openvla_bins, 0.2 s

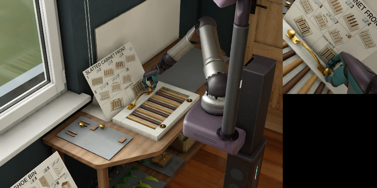R 49 -38 2458, 1 84 55, -94 -18 30, 18, tips 13 27 124, 25 58 125, 7 60 125, -10 40 61, -21 40 55. Base. Camera 1382, -1 -83 -55

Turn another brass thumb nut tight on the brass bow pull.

128 128 128 128 198 175 8 129 128 128 128 128 128 128 128 128 128 128 126 128 128 127 128 128 128
